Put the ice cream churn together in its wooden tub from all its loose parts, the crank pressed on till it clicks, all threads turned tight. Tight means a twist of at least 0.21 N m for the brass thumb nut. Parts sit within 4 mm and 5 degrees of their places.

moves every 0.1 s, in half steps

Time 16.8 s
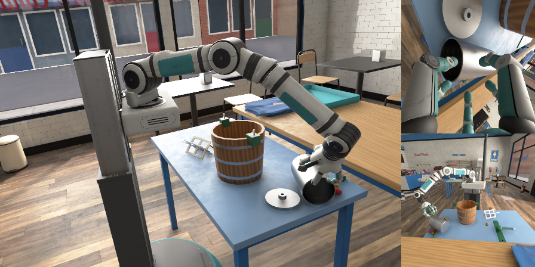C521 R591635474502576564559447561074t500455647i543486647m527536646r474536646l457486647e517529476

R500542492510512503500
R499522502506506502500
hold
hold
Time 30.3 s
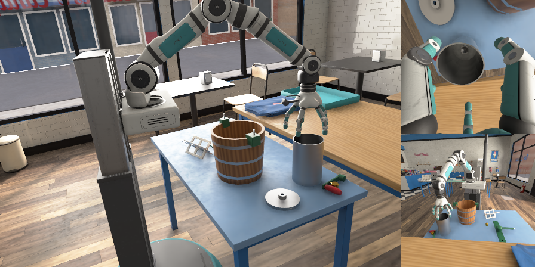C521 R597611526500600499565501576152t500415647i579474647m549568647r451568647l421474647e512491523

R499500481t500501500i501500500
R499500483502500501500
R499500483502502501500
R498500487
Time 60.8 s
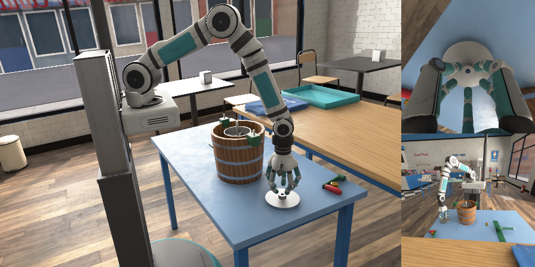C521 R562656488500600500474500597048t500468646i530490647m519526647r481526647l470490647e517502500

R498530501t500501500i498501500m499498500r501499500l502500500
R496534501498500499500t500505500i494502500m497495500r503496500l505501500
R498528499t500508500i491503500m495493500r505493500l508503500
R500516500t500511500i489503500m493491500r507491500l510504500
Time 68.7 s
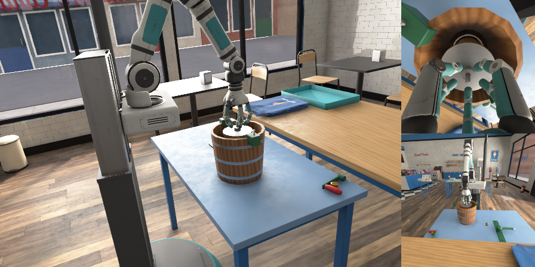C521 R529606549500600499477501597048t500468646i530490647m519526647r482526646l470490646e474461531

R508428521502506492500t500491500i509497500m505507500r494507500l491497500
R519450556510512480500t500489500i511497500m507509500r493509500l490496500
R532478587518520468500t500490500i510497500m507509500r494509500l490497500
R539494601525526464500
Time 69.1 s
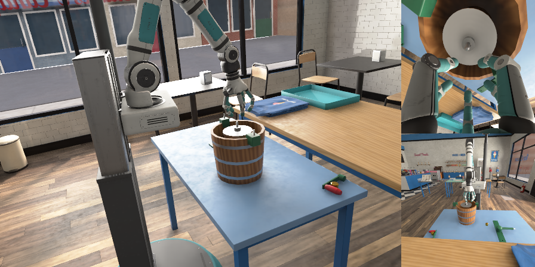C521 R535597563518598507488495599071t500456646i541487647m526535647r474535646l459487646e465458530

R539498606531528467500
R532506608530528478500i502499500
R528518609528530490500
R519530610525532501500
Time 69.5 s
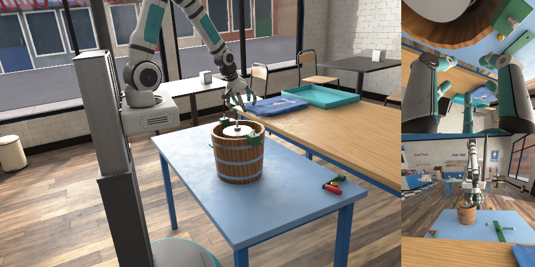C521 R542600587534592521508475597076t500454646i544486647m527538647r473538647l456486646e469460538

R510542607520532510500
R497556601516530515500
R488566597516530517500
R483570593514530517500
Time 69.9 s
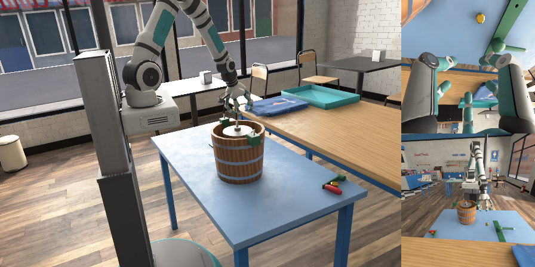C521 R542612610528593524533467588077t500454646i544486647m527538647r473538647l456486646e479470553

R480572588509530517500
R478574587502530521500
R480572588494530527500
R483568585487530530500
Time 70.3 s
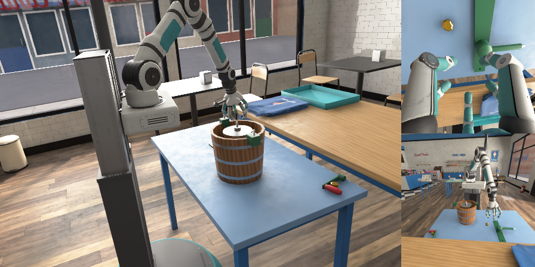C521 R537629629516597517558477578077t500454646i544486647m527538647r473538647l456486646e485484570

R485562579480530532500
R485560571479528527500
R485562562482526518500
R490554539491516510500
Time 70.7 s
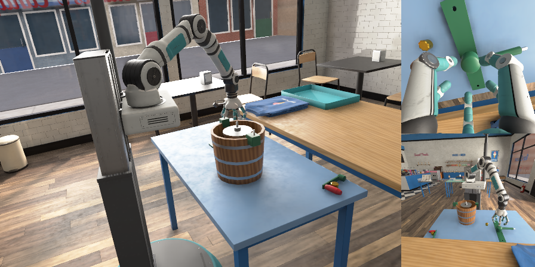C521 R534643644500600500575500566077t500454646i544486647m527538647r473538647l456486646e490506584

R496544513497506503500
R500524500
hold
R499498498
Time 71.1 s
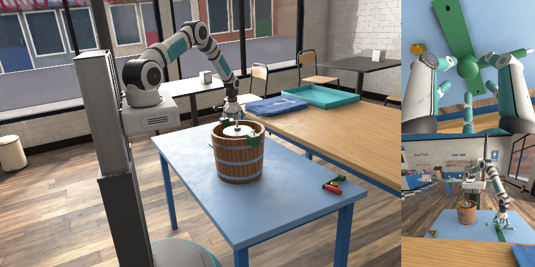C521 R534648645500600499576501565077t500454646i544486647m527538647r473538647l456486646e491513587

hold
hold
R501510498
R501528496
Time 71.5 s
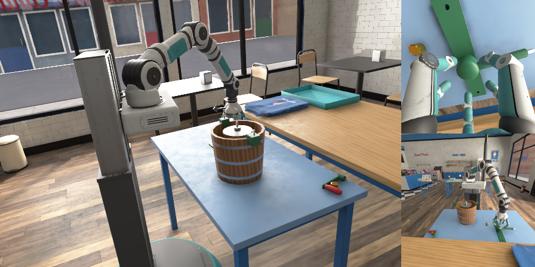C521 R534650645500600500576500565077t500454646i544486647m527538647r473538647l456486646e491514587

R501540496502500499500
R501542498i499500500m499499500r500499500l501500500
R501538498t500504500i496501500m497496500r502496500l504501500
R499534498t500507500i492502500m495494500r504493500l507502500
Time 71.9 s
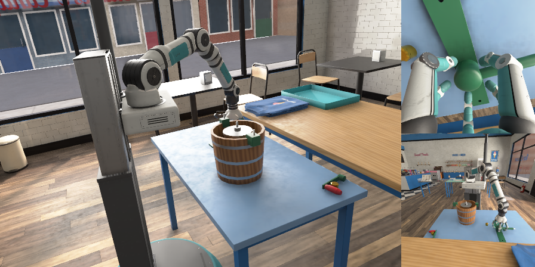C521 R534659645500600500576500565073t500456646i542486647m526536647r474536647l458486646e492521588

R499520498t500510500i490503500m494492500r506491500l510503500
Rt500511500i489504500m493491500r507491500l511503500
Rt500511500i489504500m493490500r507491500l511503500
Rt500505498i492503497m495493497r505493497l508502497
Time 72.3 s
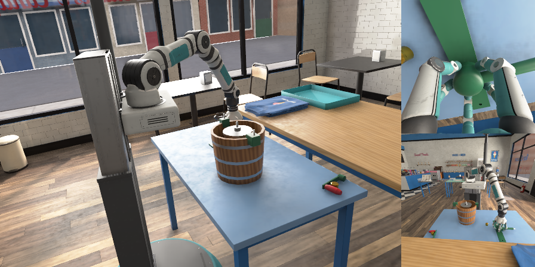C521 R534661645500600501576499565051t500466647i533489647m520527647r480527647l468489647e493523589

R498498499t500516493i477507489m487481489r514482489l521507490
Rt500527485i463512476m478469476r522470476l535512477
Rt500531482i459513471m476466472r525467472l539513472
Rl539512473
Rr524468474
Rt500529483l538511474
Ri460511472
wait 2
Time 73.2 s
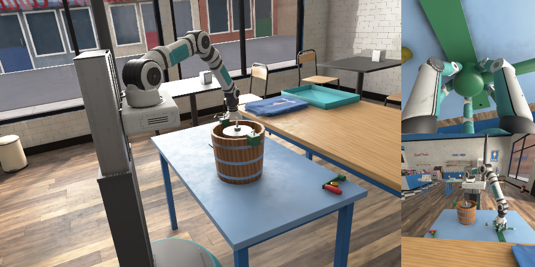C521 R534661645500600501576499565048t500468645i531491645m518526645r481525645l470491645e493523589

hold
R499494498
R499492498
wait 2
R498470499
R501444498500498500500
R506414493500490500500
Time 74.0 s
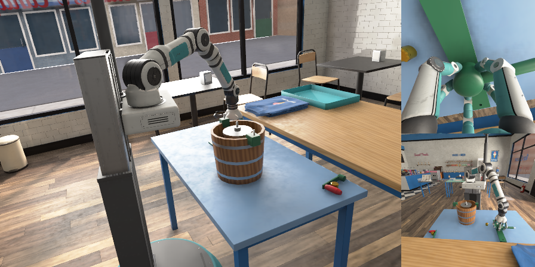C521 R534656645501600500575499566048t500468645i531491645m518526645r481525645l470491645e492519588

R509394484502482499500
R518380476505470497500
R524378470506460495500
R525380466504456495500
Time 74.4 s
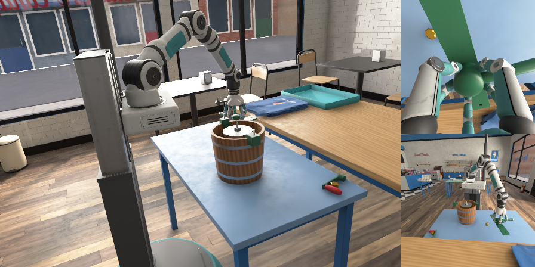C521 R538633640503600503560496580048t500468645i531491645m518526645r481525645l470491645e490500580

R525382466504454493500
R522382461505452491500
R519386449503452490500i459510472m478466473l538510474
R513394435500450492500
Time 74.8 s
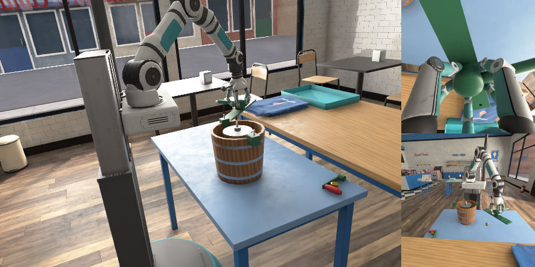C521 R543609632507599508527490596048t500468645i531490646m518526645r481525645l470491645e485482568

R505406420498448493500
R497422405495448494500
R490438395493450496500
R481458388492456500500
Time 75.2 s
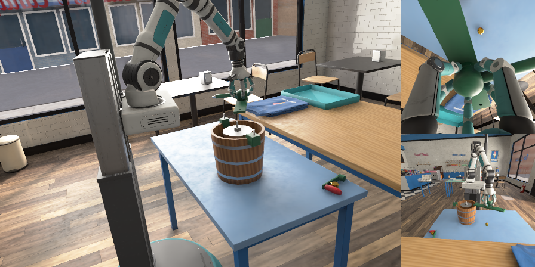C521 R544593612509599509488492599047t500467645i531490646m519526645r482525645l470491645e477468552

R476474384491460503500
R473484381490462505500
R473486381490466505500
R471488381492468506500r524469474l538509475
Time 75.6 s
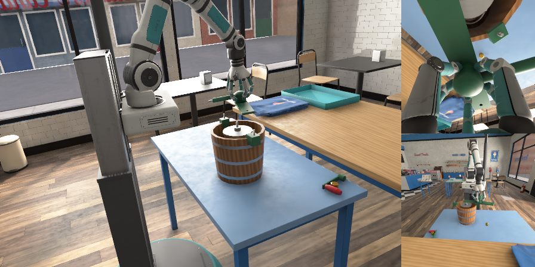C521 R538590587504600504461498592047t500467645i531490646m519526645r482525645l470491645e470461540

R471490381494470505500
R471490381494472505500
R472490383494474505500
R473494394496478505500
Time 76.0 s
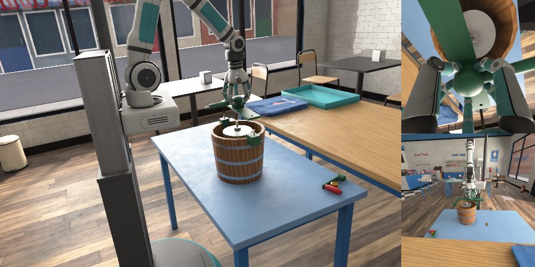C521 R532588561501600502442499581047t500467645i531490646m519526645r482525645l470491645e462457529

R477502410497482503500
R487518446498490501500
R496530480498496501500
R499520496
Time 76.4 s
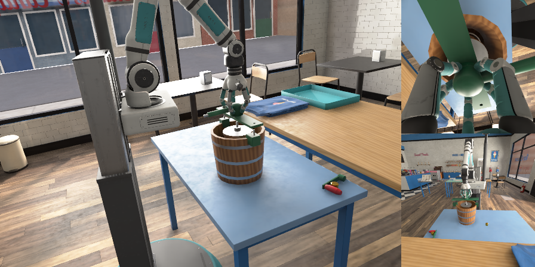C521 R529593549499600501435499576047t500467645i531490646m519525645r482525645l470491645e462457527

hold
R499494498t500530483r523469475l539508475
hold
hold
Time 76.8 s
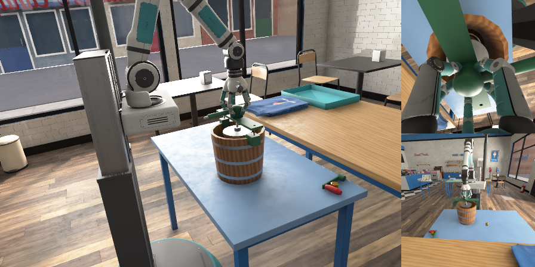C521 R529594548499600501435499576047t500467645i531490646m519525645r482525645l470490645e463457527

R498496499498502501500
R498500499498504501500
R498504499
R498506499500502500500
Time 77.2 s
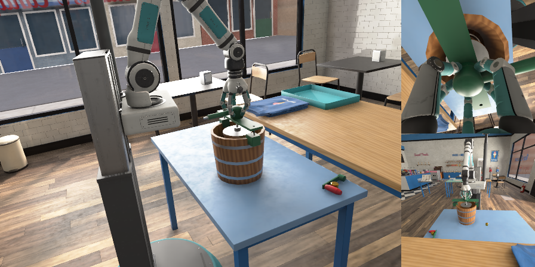C521 R529596549499600500436499577047t500467645i531490646m519525645r482525645l470490645e464457528

R496510499
R497512497
R499512498
R499512498
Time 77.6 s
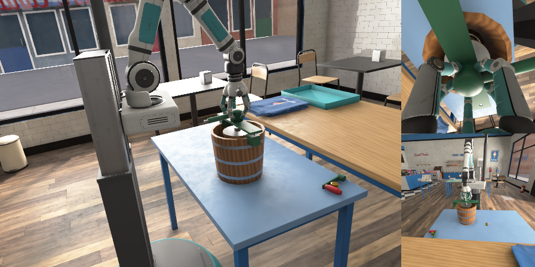C521 R529599549499600500437499577047t500467645i531490646m519525645r482525645l470490645e467458529

R499512498
R499512498i459511471m477468474l539508475
hold
hold
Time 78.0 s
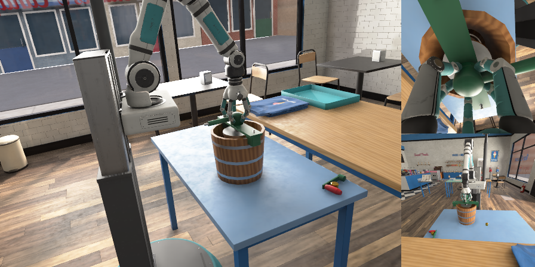C521 R529602549499600500437500577047t500467645i531490646m519526645r482525645l470490645e470459529

hold
R499500498t500516493i476506489m487482490r513483490l522504490
Rt500500501i499500500m500499500r500499500l501500500
Rt500499500i500500501m500501500r500500501l499500500
Ri500500499r500501500
Rt500500499i500500499m500500499r500500499
Rt500500499r500500499l500500499
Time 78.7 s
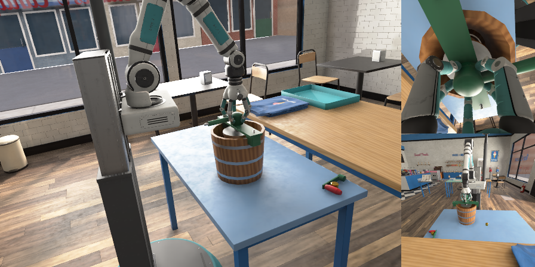C521 R529602549499600499437500577053t500465646i534489646m520528646r480527645l468490645e470459529

Rt500495500i504498500m503503500r497504500l496498500
Rt500489501i509497501m506509501r493509501l489496501
Rt500489501i510496501m507510501r493510501l488496502
Rt500494501i506498501m504506501r495506501l492498502
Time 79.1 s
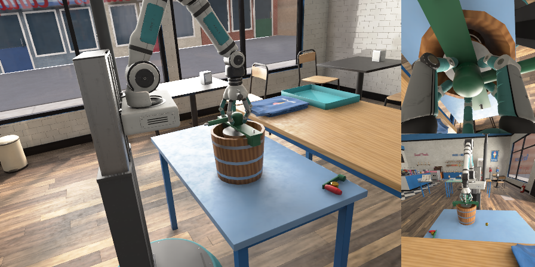C521 R529603549498600499437499577072t500455646i542486647m526535646r475535646l458486646e470459530

R499494498t500499500
R497476497
R498456499t500501500i498501500m499499500r501499500l502501500
R500438506501496496500t500504500i495502499m497496500r503496500l506502499
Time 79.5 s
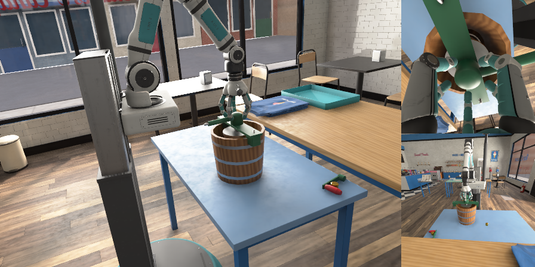C521 R529596549499600500436500577073t500455646i542486647m526536647r474536647l457487647e466458528

R506432521502492492500t500508500i491503499m495493500r505493500l509503499
R516464553506480481500t500510500i489503500m494491500r507491500l511503500
R527504585511468472500t500511500i489504500m493491500r507491500l511503500
R533524600509462476500t500502500i497501499m497496499r503496499l504501499
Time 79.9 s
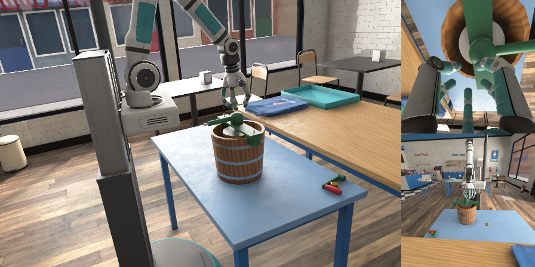C521 R533591563514599506424507565050t500467646i531490647m520527647r481527647l469490647e460456528

R534528602504462487500t500513495i482506492m488484492r512484492l519506492
R532536603497464503500t500501500i498501500m499499500r501499500l502501500
R526548602489464516500t500503501i499500502m499499502r501499502l501500502
R512564593490464514500i506498503m503505503r496505503l495498503
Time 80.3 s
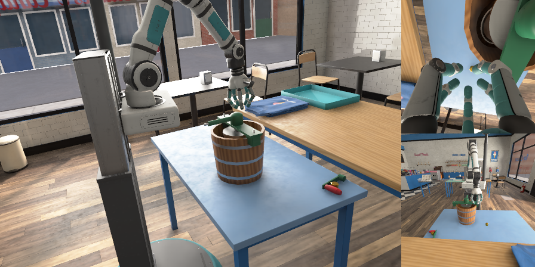C521 R540600586508600504409506541041t500470646i526491646m516523646r484522646l474492646e474463541

R499578581496466505500t500511496i486504494m491487493r509487493l515505493
R482586566499468502500t500501500i500500501m501500500r499500500l499500500
R473594555497470503500t500504498i495502498m497496498r503496498l505502498
R468598545496472505500t500495503i507498504m505507504r495507504l492497504
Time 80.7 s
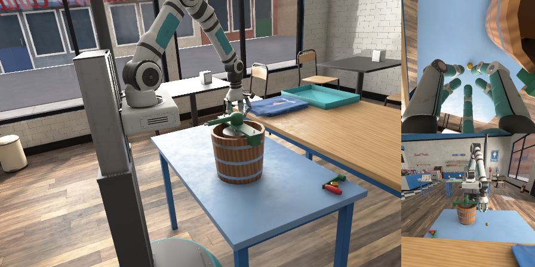C521 R536620600504600502402503518031t500475645i522493645m514519644r486518644l478493644e485475557

R465602540496474505500
R464600537499474504500i505498502l495498502
R462598537499474502500
R467590532499476502500
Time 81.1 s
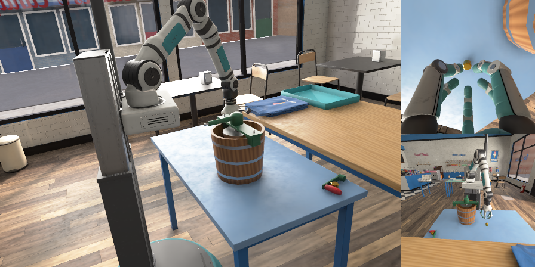C521 R528643609500600500400500498040t500472647i527491647m517523647r483523647l473491646e491490570

R474582524500482500500
R486564512500490500500
R493542502
R498520499
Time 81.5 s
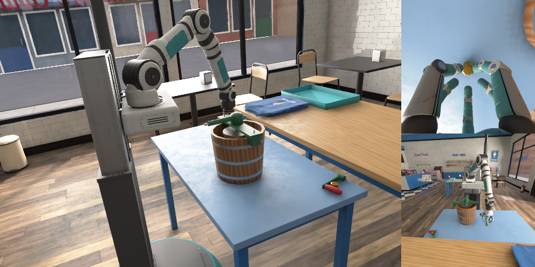C521 R526656612500600499400500491040t500472647i527491647m517523647r483523647l473491646e494501578

hold
R499498498
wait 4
R501500498
hold
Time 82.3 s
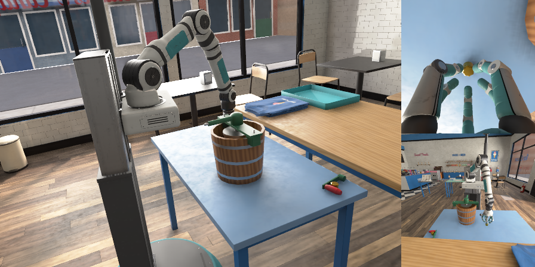C521 R526656612500600499400500492040t500472647i527491647m517523647r483523647l473491646e494502578

hold
hold
R497514497
R497530495t500503500i498501500m499499500r501499500l501501500
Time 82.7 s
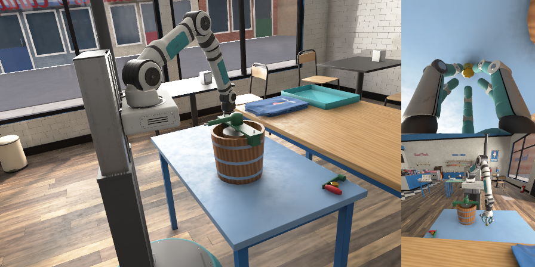C521 R526659612500600499400500492040t500472647i527491647m517523647r483523647l473491646e495503578

R499536498t500506500i495502500m497496500r503496500l504502500
R499532498t500509500i492503500m495493500r505493500l508503500
R499516498t500506500i495502500m494492500l510503500
R499504498t500506500i495502500m497496500l505501500
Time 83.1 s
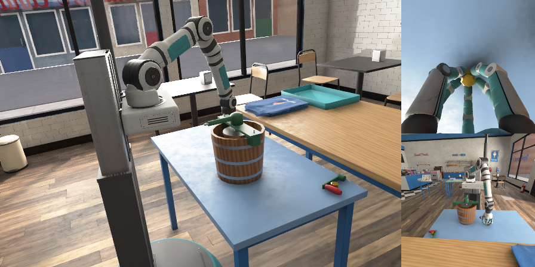C521 R526664612500600499400500492026t500479647i521493647m513517647r487517647l480494647e496509580

Rt500500499i495502500m500499500r503496500l505501500
Rt500508496i491503496m494492495r505493496l507503496
Rt500513492i484505490m489484489r511486490l516506490
Rt500518490i478507485m485480485r514481485l521508485
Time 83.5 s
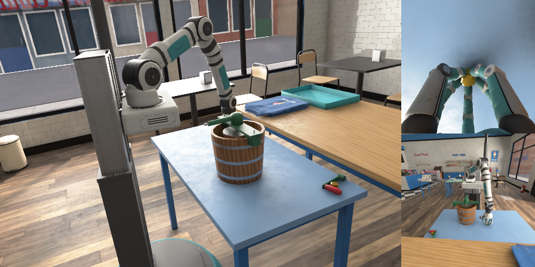C521 R526664612500600499400500492023t500481646i518494646m512516646r489515646l483494646e496509580

Rm486480485
Rl520507487
R499492498
R499476498
